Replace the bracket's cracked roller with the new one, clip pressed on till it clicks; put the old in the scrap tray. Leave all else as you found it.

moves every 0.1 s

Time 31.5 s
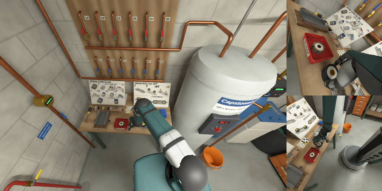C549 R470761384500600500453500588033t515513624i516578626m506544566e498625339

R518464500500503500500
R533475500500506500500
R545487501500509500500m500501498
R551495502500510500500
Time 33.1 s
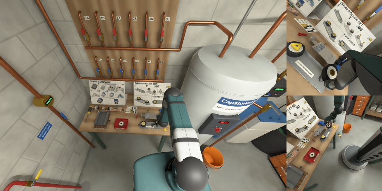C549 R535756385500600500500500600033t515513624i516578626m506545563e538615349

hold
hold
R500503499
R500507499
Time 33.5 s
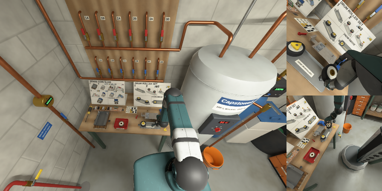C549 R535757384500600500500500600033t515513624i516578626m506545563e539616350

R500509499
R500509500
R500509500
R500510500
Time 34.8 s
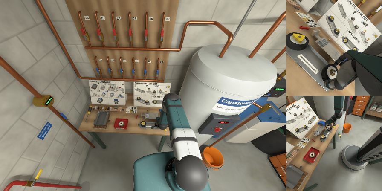C549 R535766384500600500500500600033t515513624i515578625m506545563e539626349

Rt500499500i500501500
Rt500497500i501503500
Rt500495500i500504500
R500498500t500492500i500508500m500499505
R500490500t500495500m500498507
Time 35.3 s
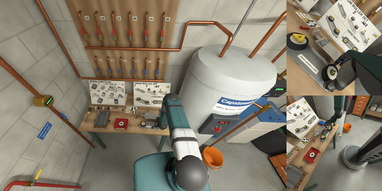C549 R535766384500600500500500600039t515509624i516582625m506545563e539625349

R500482500t500498500i500504500m500498508
R500479500m500500506
R500481500m500501504
R500489500m500501503
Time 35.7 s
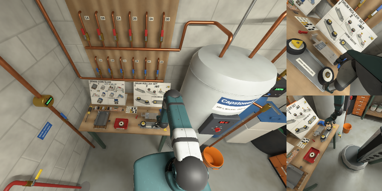C548 R535758384500600500500500600045t515506624i516587625m506543572e539618350

hold
R500500500
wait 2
Rt500498500i499503500
Rt500493500i499509500
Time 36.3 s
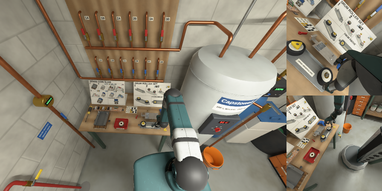C548 R535757384500600500500500600045t515506624i515588626m506544574e539617350

Rt500486500i500514499
Rt500485499i500515498
Rt500488498
hold
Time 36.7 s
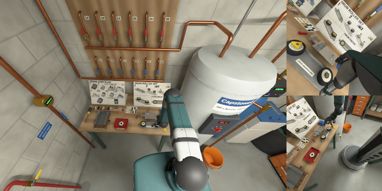C549 R535757384500600500500500600069t515490624i515605624m506544574e539617350

hold
Rt500499500
Rt500511502i500495502
R502499499500501500500t500517501i500488502
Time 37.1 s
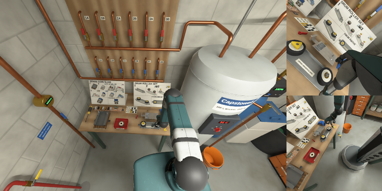C549 R535757384500600500500500600071t515489623i515605624m506544574e539617350

R505497497t500516500
R508497495500502500500t500511495i500487497
R511498493500503500500t500510489i500490492
R513500491500504500500t501510484i500488485
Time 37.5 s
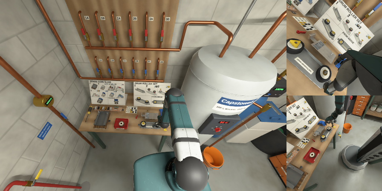C548 R538756382500600500503500600042t515508620i515587623m506544574e541616350

R515500490500504500500t501509487i501489485
R518500489500504500500t501508492i502490490
R520500488500505500500t500504497i501497496
R520500487500505500500t500504499i500498499
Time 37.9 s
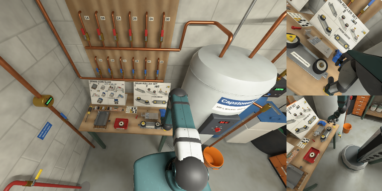C549 R545756378500600500510500600026t516519607i517575608m506544574e546616349

R520501487499505500500t500501499i500498499
R519504489500505500500t500504498i500494498m500500498
R517508490500505500500t500501499i500498499m499500500
R514512491500504500500t501505499i501495499m500500498
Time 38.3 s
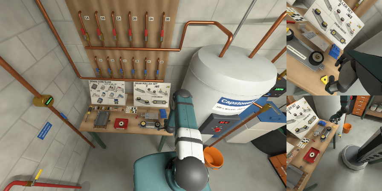C548 R552758373500600500517500599021t516522606i517571607m506544573e552617348

R510515493t500499501i500499501m500500501
R506516496500501500500t500502500i500496500m500500499
R504516498500501500500t500498501i500503501m500500501
R502515499m500500501
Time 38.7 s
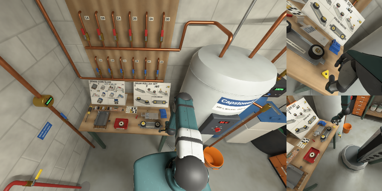C549 R555765371500600500519500598019t516523606i517569607m506544573e554624348

R501514500
R500513500
R500511500
R500508500
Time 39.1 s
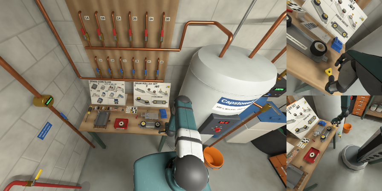C549 R555770371500600500520500598022t517521607i517573608m506544574e554629347

R500506500
hold
hold
hold
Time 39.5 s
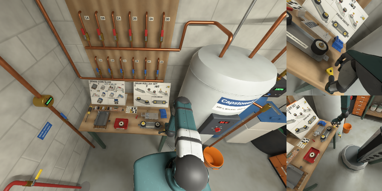C549 R555772371500600500520500598022t517521607i517573608m506544574e554631347

R500504504
R500508507
R500510506
R500510503
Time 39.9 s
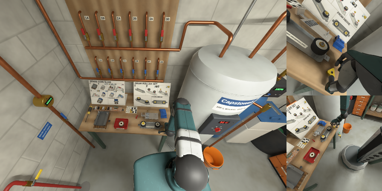C549 R555775373500600500519500598022t517521607i517573608m506544574e554633346

R500509502
R500507501
R500504500
hold
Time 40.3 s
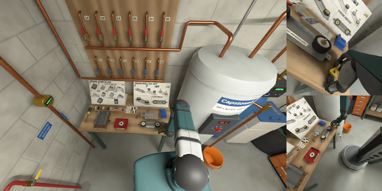C549 R555777374500600500519500598022t517521607i517573608m506544574e554637346

hold
Rt500505500i500495500
hold
Ri500495500
Ri501495500
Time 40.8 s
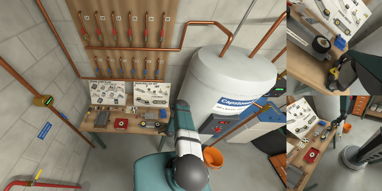C549 R555777374500600500519500598015t517526607i517568608m506544574e554637346

Ri501495500
Rt501501500i501495500
Rt500499499i500499499
Rt500503498i500497498m500500498
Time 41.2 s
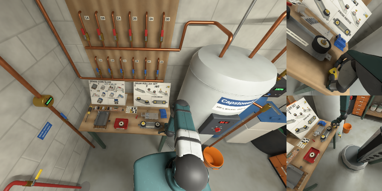C549 R555777374500600500519500598014t517525607i518565608m506544574e554637346

Rt501507497i501494497m500500497
Ri501494497
R500499500t501508497i502491497m500500497
R500491500t500508497m500500497
